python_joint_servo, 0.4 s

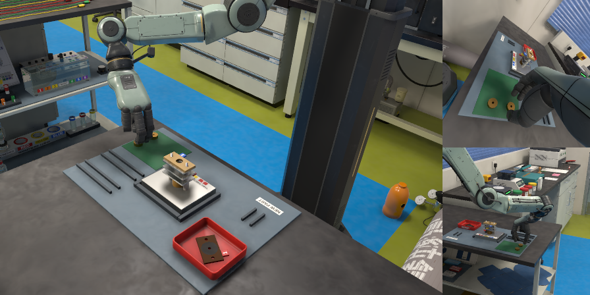R joints 36 27 57 35 -97 -109, 542 -204 50, 0 0 -100, 29 96 0, 36, tips 20 29 148, 31 84 150, 8 84 149, -14 48 80. Torso joints 762. Base. Camera 1066 585 641, -61 -57 -56, -71 70 8
arm.servo_j([0.635, 0.467, 1.003, 0.613, -1.690, -1.907])
arm.gripper.move(0.036)
arm.move_thumb(0.020, 0.029, 0.148)
arm.move_index(0.031, 0.084, 0.150)
arm.move_middle(0.008, 0.084, 0.149)
arm.move_ring(-0.014, 0.048, 0.080)
torso.move(0.762)
base.move(0.000, 0.000, 0.000)

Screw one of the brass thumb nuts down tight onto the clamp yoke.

arm.servo_j([0.634, 0.486, 0.907, 0.611, -1.621, -1.943])
arm.gripper.move(0.027)
arm.move_thumb(0.020, 0.033, 0.148)
arm.move_index(0.031, 0.079, 0.150)
arm.move_middle(0.008, 0.080, 0.149)
arm.move_ring(-0.013, 0.048, 0.080)
